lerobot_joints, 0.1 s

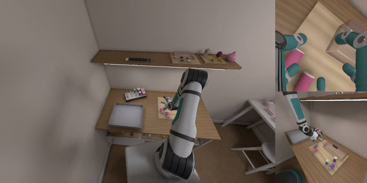R joints 33 53 115 -23 -28 115, 573 -272 938, 60 -17 -78, -49 -85 -19, 87, tips 0 -52 146, 48 -16 147, 30 41 147, -30 41 146, -49 -16 147. Torso joints 876. Base. Camera 21 170 1822, 67 -13 -73, -19 -98 0
{"j1.pos": 32.5, "j2.pos": 53.4, "j3.pos": 114.8, "j4.pos": -22.8, "j5.pos": -27.7, "j6.pos": 115.4, "grip.pos": 55, "thumb_x.pos": 0.0, "thumb_y.pos": -51.6, "thumb_z.pos": 146.4, "index_x.pos": 48.5, "index_y.pos": -15.9, "index_z.pos": 146.8, "middle_x.pos": 29.9, "middle_y.pos": 41.2, "middle_z.pos": 146.5, "ring_x.pos": -30.4, "ring_y.pos": 41.5, "ring_z.pos": 146.3, "little_x.pos": -48.9, "little_y.pos": -15.9, "little_z.pos": 146.8, "t1.pos": 876.2, "forward.pos": 0.0, "left.pos": 0.0, "turn_left.pos": 0.0}

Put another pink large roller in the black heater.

{"j1.pos": 35.6, "j2.pos": 55.8, "j3.pos": 114.5, "j4.pos": -24.2, "j5.pos": -28.6, "j6.pos": 114.5, "grip.pos": 55, "thumb_x.pos": 0.0, "thumb_y.pos": -51.8, "thumb_z.pos": 146.4, "index_x.pos": 48.8, "index_y.pos": -16.1, "index_z.pos": 146.8, "middle_x.pos": 30.1, "middle_y.pos": 41.5, "middle_z.pos": 146.6, "ring_x.pos": -30.7, "ring_y.pos": 41.8, "ring_z.pos": 146.3, "little_x.pos": -49.3, "little_y.pos": -16.1, "little_z.pos": 146.8, "t1.pos": 876.2, "forward.pos": 0.0, "left.pos": 0.0, "turn_left.pos": 0.0}
